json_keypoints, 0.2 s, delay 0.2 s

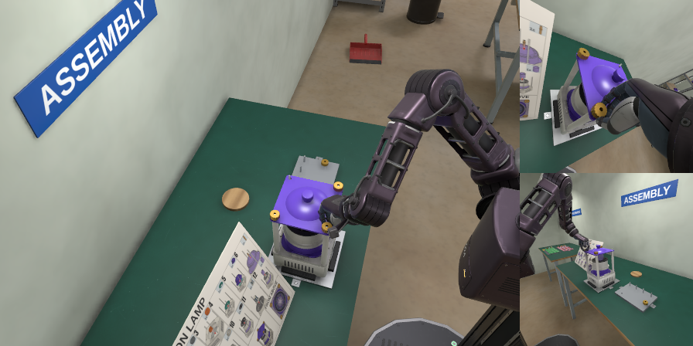R 431 -8 255, 1 0 -100, 70 -71 0, 9, tips 12 27 103, 19 56 105, 5 43 102, -8 36 47, -18 35 43. Base. Camera 371 609 1124, 24 -62 -74, -95 -32 -3
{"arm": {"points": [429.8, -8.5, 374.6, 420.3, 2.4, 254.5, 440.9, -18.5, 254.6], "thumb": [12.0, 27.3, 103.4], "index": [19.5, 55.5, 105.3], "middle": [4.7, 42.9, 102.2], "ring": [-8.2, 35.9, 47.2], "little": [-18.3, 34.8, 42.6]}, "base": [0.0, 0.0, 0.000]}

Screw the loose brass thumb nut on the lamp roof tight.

{"arm": {"points": [432.3, -6.5, 376.0, 425.5, 1.0, 256.0, 439.7, -13.3, 256.0], "thumb": [23.5, 47.4, 95.0], "index": [17.4, 39.2, 100.0], "middle": [5.0, 45.2, 103.8], "ring": [-8.3, 36.1, 47.1], "little": [-18.0, 34.8, 42.6]}, "base": [0.2, 0.0, 0.000]}
